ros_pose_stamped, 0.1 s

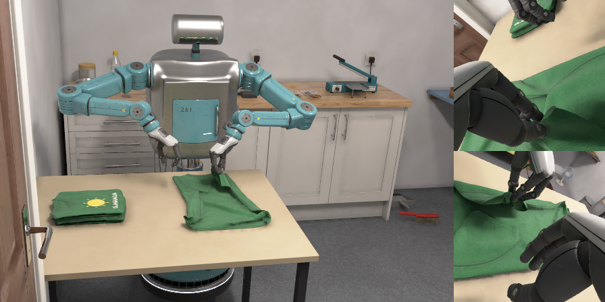R 379 -139 112, -8 6 -100, 59 81 0, 30, tips 15 24 124, 21 69 125, 4 69 125. L 412 41 81, 3 -4 -100, -56 82 -5, 0, tips 15 -36 125, 21 -50 126, 4 -48 125. Base. Camera 2229 -355 856, -91 22 -35, 21 98 5
right_pose: {position: {x: 0.3790, y: -0.1394, z: 0.1117}, orientation: {x: -0.309, y: -0.950, z: -0.016, w: 0.046}}
right_gripper: {position: 0.0303}
right_thumb: {thumb_x: 0.0151, thumb_y: 0.0239, thumb_z: 0.1241}
right_index: {index_x: 0.0208, index_y: 0.0689, index_z: 0.1250}
right_middle: {middle_x: 0.0040, middle_y: 0.0694, middle_z: 0.1254}
left_pose: {position: {x: 0.4121, y: 0.0412, z: 0.0813}, orientation: {x: -0.296, y: 0.955, z: -0.026, w: 0.009}}
left_gripper: {position: 0.0000}
left_thumb: {thumb_x: 0.0145, thumb_y: -0.0365, thumb_z: 0.1254}
left_index: {index_x: 0.0208, index_y: -0.0505, index_z: 0.1256}
left_middle: {middle_x: 0.0036, middle_y: -0.0482, middle_z: 0.1251}
base: {forward: 0.0000, left: 0.0000, turn_left: 0.000}

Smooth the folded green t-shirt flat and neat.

right_pose: {position: {x: 0.3787, y: -0.1327, z: 0.1099}, orientation: {x: -0.299, y: -0.953, z: -0.016, w: 0.043}}
right_gripper: {position: 0.0306}
right_thumb: {thumb_x: 0.0154, thumb_y: 0.0241, thumb_z: 0.1241}
right_middle: {middle_x: 0.0041, middle_y: 0.0689, middle_z: 0.1253}
left_pose: {position: {x: 0.4109, y: 0.0592, z: 0.0993}, orientation: {x: -0.295, y: 0.955, z: -0.025, w: 0.008}}
left_thumb: {thumb_x: 0.0160, thumb_y: -0.0493, thumb_z: 0.1216}
left_index: {index_x: 0.0205, index_y: -0.0425, index_z: 0.1229}
left_middle: {middle_x: 0.0040, middle_y: -0.0464, middle_z: 0.1239}
base: {forward: -0.0002, left: 0.0000, turn_left: 0.000}
